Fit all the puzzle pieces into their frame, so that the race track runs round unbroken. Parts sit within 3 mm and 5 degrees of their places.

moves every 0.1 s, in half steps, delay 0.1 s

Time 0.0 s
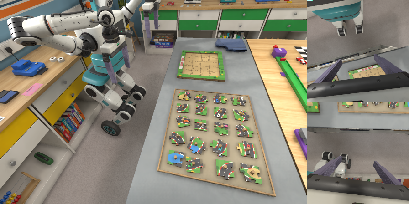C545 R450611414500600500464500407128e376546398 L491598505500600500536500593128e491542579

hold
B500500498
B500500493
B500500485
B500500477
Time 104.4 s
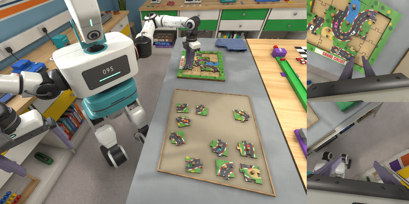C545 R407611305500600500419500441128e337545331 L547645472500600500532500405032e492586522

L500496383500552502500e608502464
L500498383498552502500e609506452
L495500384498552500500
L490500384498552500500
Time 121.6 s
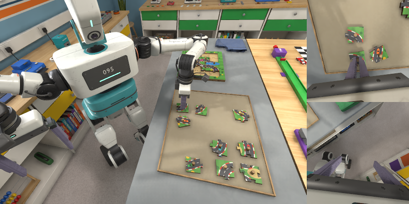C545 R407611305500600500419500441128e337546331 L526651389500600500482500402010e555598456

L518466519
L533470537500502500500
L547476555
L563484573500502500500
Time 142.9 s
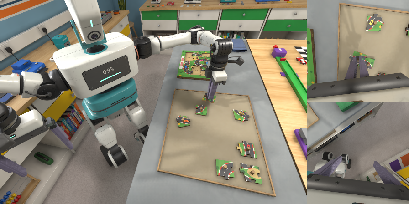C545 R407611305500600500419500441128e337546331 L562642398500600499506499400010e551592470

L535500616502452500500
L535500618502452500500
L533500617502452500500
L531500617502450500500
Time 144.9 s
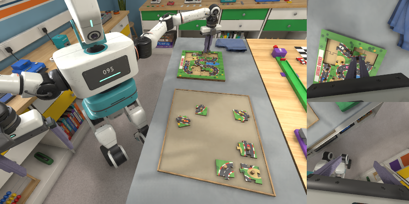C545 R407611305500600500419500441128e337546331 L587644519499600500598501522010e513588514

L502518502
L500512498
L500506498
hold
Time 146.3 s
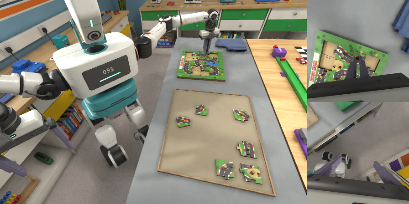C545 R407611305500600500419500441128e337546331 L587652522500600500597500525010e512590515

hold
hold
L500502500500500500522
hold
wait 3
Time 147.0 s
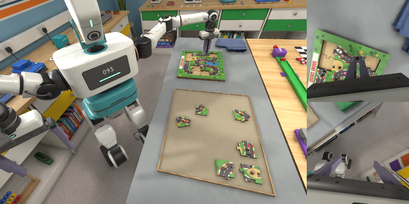C545 R407611304500600500419500441128e337546331 L587652522500600501597500525014e512590515

hold
L500492500
L500478500
L501472492
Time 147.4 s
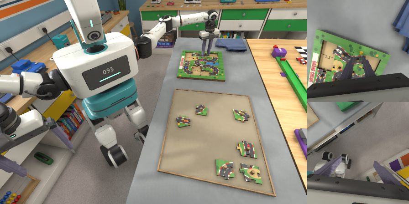C545 R407611305500600500419500441128e337546331 L587652522500600500597500525032e512590515

L503472476500504500500
L504476454500508502500
L506480428500510502500e513502494
L507482406500512500500e517506492
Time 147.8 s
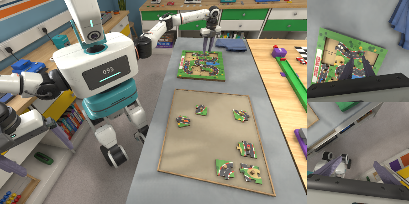C545 R407611305500600500419500441128e337546331 L587646516500600500598500522032e513588515

L509482390500516500500e520504489
L508482382498518500500e528500484
L508482378498518500500e542500475
L506486380500516502500e542500471
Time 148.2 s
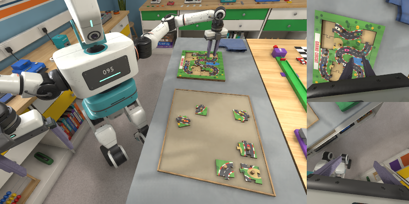C545 R407611304500600500419500441128e337546331 L589642493500600501599500510032e518588512

L504494379500516502500e545504468
L502500381498516500500e547506464
L502500379498518500500e550510458
L500500379498518500500
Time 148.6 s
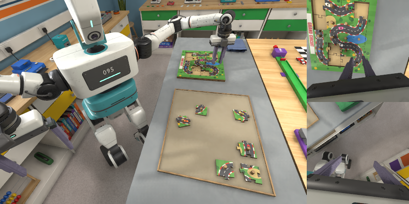C545 R407611304500600500419500441128e337546331 L590640466500600501600500498032e528589505

L500500379500516500500
L498502381500516500500
L498502381498518500500
L496500380498518502500
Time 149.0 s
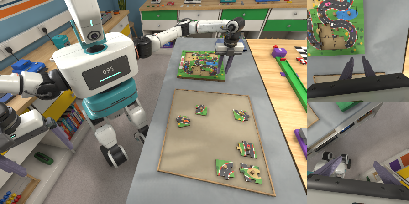C545 R407611304500600500419500441128e337546331 L590640439500600501599500484032e540591492

L494500380500516500500
L492500380500516500500
L490500382498518500500
L490500382498518500500
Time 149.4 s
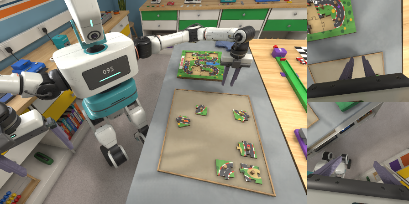C545 R407611305500600500419500441128e337546331 L588640412499600501596501471032e551593472

L490498380498516500500
L488500379498516498500
L486500381500518498500
L486500381500518500500
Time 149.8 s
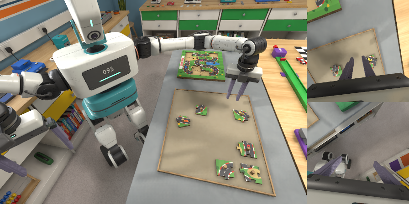C545 R407611304500600500419500441128e337546331 L586640388499600500592501460032e555594450

L484500381498516500500
L484500391498516498500
L487500405498514498500
L488500426498510498500
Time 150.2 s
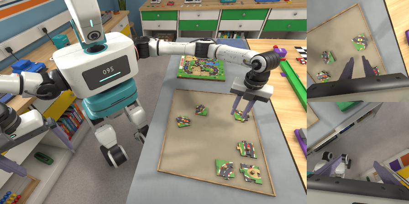C545 R407611304500600500419500441128e337546331 L582640359499600501585501447032e553592424

L491500448498508498500
L496500467
L498500484498502500500
L499500494
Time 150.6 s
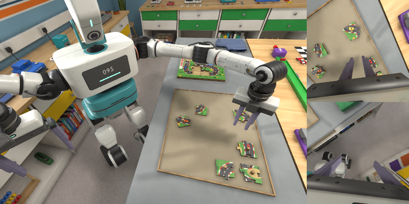C545 R407611304500600500419500441128e337546331 L580640347500600501582500442032e548590412

L500500498500500500500
hold
hold
hold
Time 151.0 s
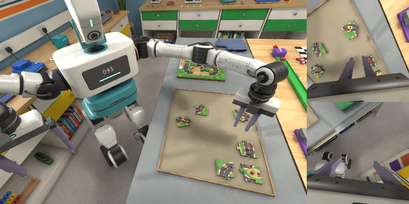C545 R407611304500600500419500441128e337546331 L580640345500600500581500442032e547590411

B504500495
B517500482
B533499467
R501504496 L501504494 B543498456
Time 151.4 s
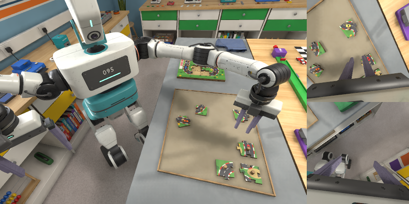C545 R406611304500600500418500443128e336546331 L580640343500600500581500441032e549590406

R498502498 B543498456
L498498500 B533499465
R500498502 B517500482
R502498502 L501498504
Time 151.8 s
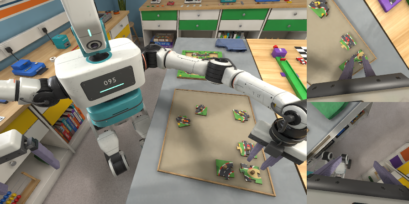C545 R401612291500600500412500453128e335546327 L578640307500600501572501431032e555590374

hold
hold
hold
hold
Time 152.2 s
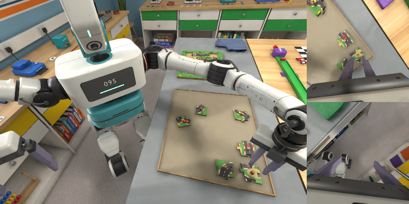C545 R400611290500600500411500455128e335546327 L577640303500600500571500430032e555590373

L502520502
L501542504
L502550502
L502546500
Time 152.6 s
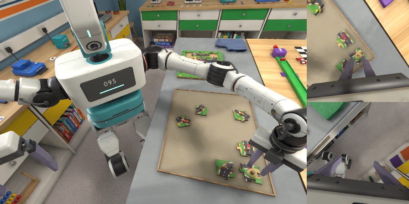C545 R400611290500600500411500455128e335546327 L577645304500600500571500430032e556592374

L500536500
L500522500500500500468
L500510500
hold
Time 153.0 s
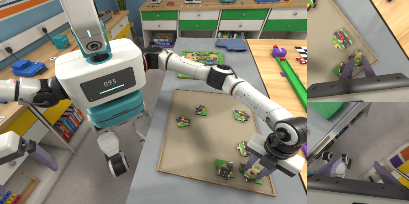C545 R400611290500600500411500455128e335546327 L578653304500600501571500430032e557596375

hold
hold
hold
L500496500
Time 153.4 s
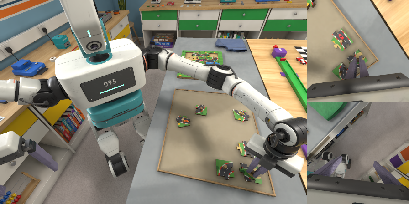C545 R400611290500600500411500455128e335546327 L578653304500600500571500430010e557596375

L500484500
L500472502
L498464512498508500500
L500462526500518500500
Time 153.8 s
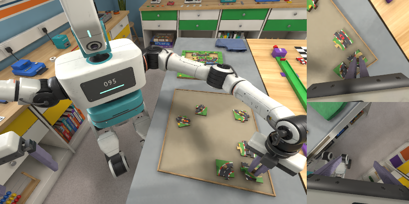C545 R400611290500600500411500455128e335546327 L578650304500600500571500430010e557595375

L501470551500532500500
L498478574500548500500
L499484599502564502500
L498484617502576502500
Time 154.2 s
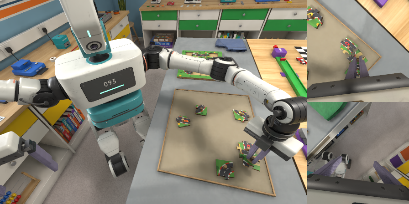C545 R400611290500600500411500455128e335546327 L578643312501600500556499417010e563594387

L499484625502580502500
L497484627502582502500
L497490627502582502500
L499498625502582502500
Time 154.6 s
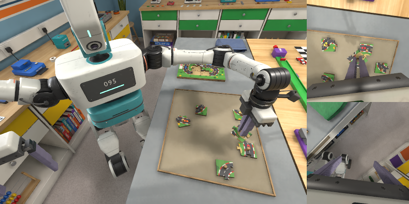C545 R400611290500600500411500455128e335546327 L578640338501600499502499400010e570594413

L499500625502582500500
L497500625502582500500
L497500625502582502500
L499502625502582502500
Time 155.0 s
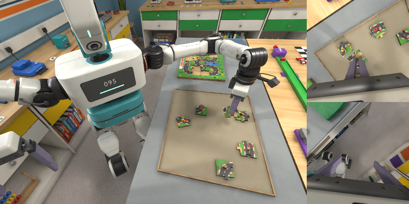C545 R400611290500600500411500455128e335546327 L577639366501600499443500418010e566592441

L499500625502582500500
L499500625502582500500e429488605
L499500623502582500500e423494594
L499500623502582502500e416488585
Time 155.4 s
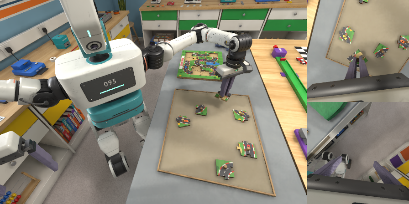C545 R400611290500600500411500455128e335546327 L577639397501600499403500475010e553588467

L497500623502582502500e409480576
L497500623502582500500e402472567
L499498625502582498500e406482554
L500498621502580500500
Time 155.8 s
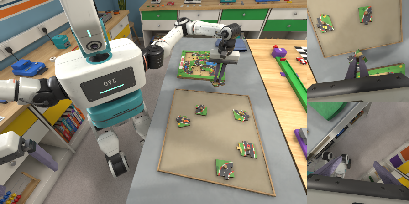C545 R400611290500600500411500455128e335546327 L577639425500600499407500537010e532584484

L500500601502570500500
L499500579502554500500
L499500554502536500500
L500500532502522500500
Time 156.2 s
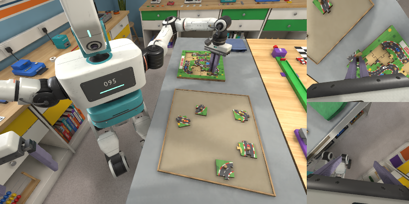C545 R400611290500600500411500455128e335546327 L576639447500600499438500578010e517585491

L502500514500510500500
L501500504500504500500
hold
hold
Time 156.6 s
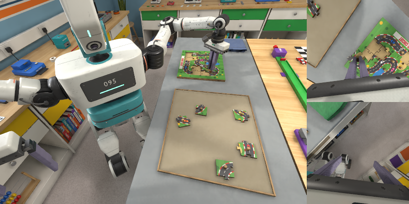C545 R400611290500600500411500455128e335546327 L577639452500600500446500584010e515585492

B498500505
B493500520
B488500537
R502498502 L499500504 B485499548
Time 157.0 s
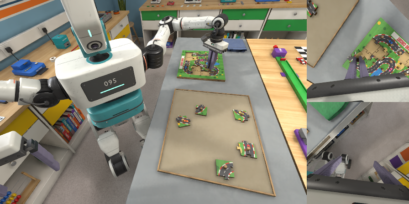C545 R402612290500600500411500454128e336546326 L576639454500600500445500584010e512585495

R502500500 B485499547
B488500536
L500500498 B494500518
R498500500 L501500496
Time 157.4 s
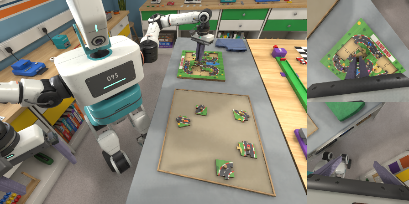C545 R415611293500600500419500441128e345545319 L563639481500600500433500575010e495585510

hold
hold
hold
hold
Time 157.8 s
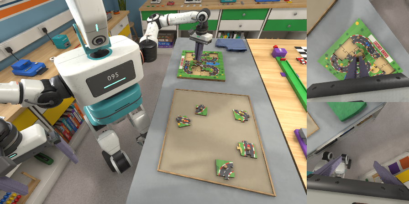C545 R415611293500600500420500441128e345546318 L562639482500600500433500574010e494585511

L501518496
L501534494
L501540496
L500538498
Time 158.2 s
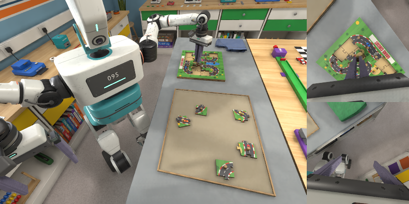C545 R415611293500600500420500441128e345546318 L562643481500600500433500574010e494586511

L500528500
L500516500
L500508500
hold
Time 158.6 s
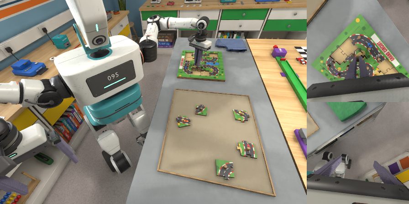C545 R415611293500600500420500441128e345546318 L562649481500600500433500574010e494587511

hold
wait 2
L498500500
L496502499
L496506499
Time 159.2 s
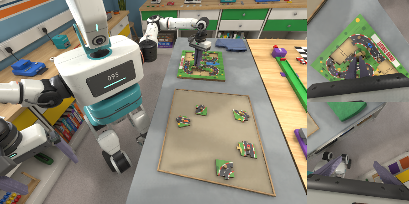C545 R415611293500600500420500441128e345546318 L562650481500600500433500574010e494587511

L500508500
L500512500
L500514500
L500510500
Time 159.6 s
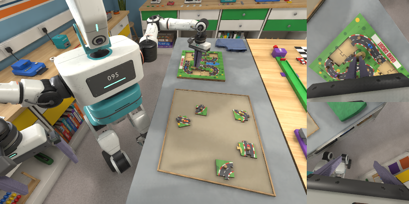C545 R415611293500600500420500441128e345546318 L562652481500600500433500574010e493588511

hold
hold
L500500500500500500522
Le500506500
hold
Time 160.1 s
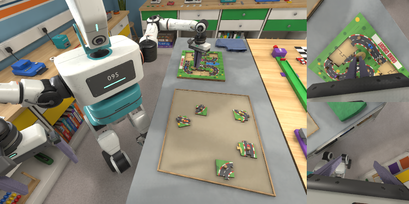C545 R415611293500600500420500441128e345546318 L562652481500600500433500574010e493588511

hold
hold
hold
L500494500
L500480500
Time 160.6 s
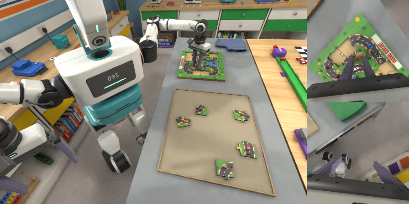C545 R415611293500600500420500441128e345546318 L562652481500600500433500574032e493588511

L499472492
L497472477500498500500
L494478455
L492482428500498500500e531498496
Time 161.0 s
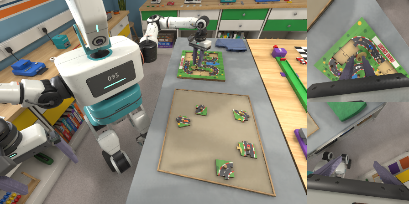C545 R415611293500600500420500441128e345546318 L561647477500600500432500574032e494587511

L488486408500496500500e545498492
L488490391500494500500e562494486
L486496383e578496478
L484498381498496500500e587500469
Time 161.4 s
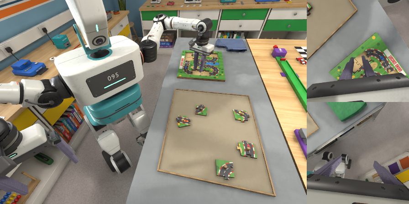C545 R415611293500600500420500441128e345546318 L559644455500600501430500572032e504586509

L484500381498494500500e594502460
L486500381498494500500e602506447
L484500381498494502500
L480500382498494502500
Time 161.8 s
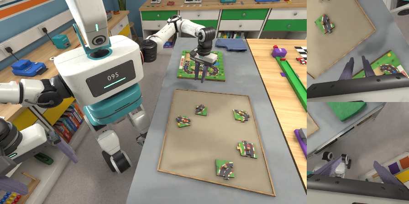C545 R415611293500600500420500441128e345546318 L555644429501600501428500569032e526586500

L469502383
L461500386498496500500
L450500390498494500500
L442500395500494500500
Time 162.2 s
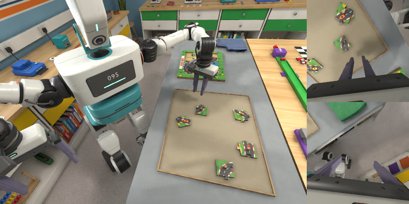C545 R415611293500600500420500441128e345546318 L547644403500600500425500566032e548590479

L435500398500494500500e557520375
L433500398498494500500
L438502407
L446506420498496502500
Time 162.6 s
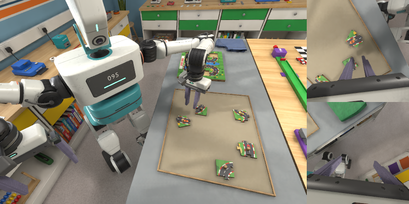C545 R415611293500600500420500441128e345546318 L533644380501600501422500563032e561595450

L458508438
L470510456e501494450
L481510473e500486474
L490506486e500494488
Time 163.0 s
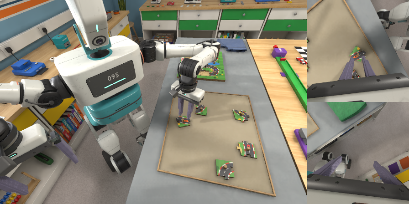C545 R415611293500600500420500441128e345546318 L525646368500600501421500562032e562596431

L495504493e499496494
L500502498500498500500
hold
hold
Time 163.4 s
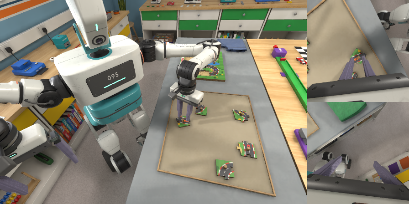C545 R415611293500600500420500441128e345545318 L524646367500600500421500561032e562595429

L498518500
L496534499
L496532499
L500522500498500500468
